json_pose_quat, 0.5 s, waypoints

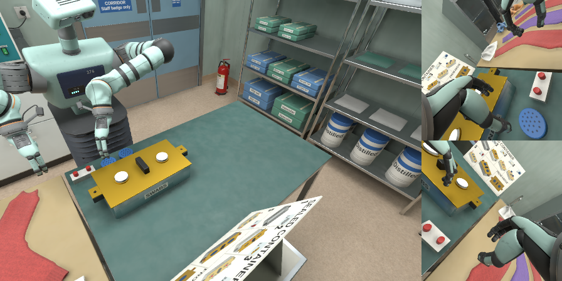R 496 -261 978, -3 0 -100, 100 1 -3, 34, tips 13 16 104, 18 63 105, 3 63 105. L 511 -73 960, 1 0 -100, -90 44 -1, 67, tips 13 0 105, 18 -79 106, 3 -79 105. Base. Camera 1175 -193 1517, -55 52 -65, 65 76 6
{"right": {"position": [0.496, -0.261, 0.978], "rotation": [0.012, -0.704, -0.710, 0.011], "gripper": 0.034, "thumb": [0.013, 0.016, 0.104], "index": [0.018, 0.063, 0.105], "middle": [0.003, 0.063, 0.105]}, "left": {"position": [0.511, -0.073, 0.960], "rotation": [0.001, -0.531, 0.847, -0.003], "gripper": 0.067, "thumb": [0.013, 0.000, 0.105], "index": [0.018, -0.079, 0.106], "middle": [0.003, -0.079, 0.105]}, "base": [0.000, 0.000, 0.000]}

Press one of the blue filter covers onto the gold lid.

{"right": {"position": [0.497, -0.261, 0.977], "middle": [0.003, 0.062, 0.105]}, "left": {"position": [0.478, -0.072, 0.916], "rotation": [0.001, -0.528, 0.849, -0.005], "gripper": 0.066}}
